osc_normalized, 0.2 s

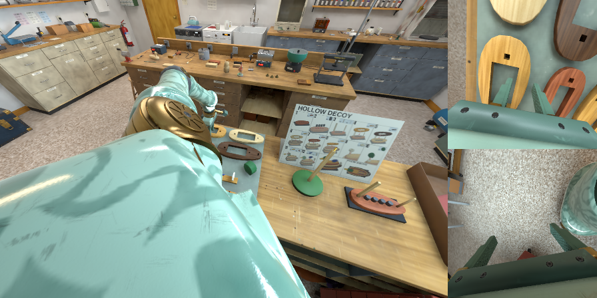R 16 -340 734, -37 -26 -89, 9 94 -31, 110. L 225 724 889, 0 0 -100, -59 -80 0, 41. Base. Head 69 48. Camera 61 73 1484, 24 62 -75, 93 -36 0

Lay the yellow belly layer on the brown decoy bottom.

[0.000, 0.000, 0.000, 0.000, 0.000, 0.000, -1.00, 0.005, -0.003, -0.082, 0.000, 0.000, 0.000, 0.26, 0.000, 0.000, 0.000, 0.000, 0.000]
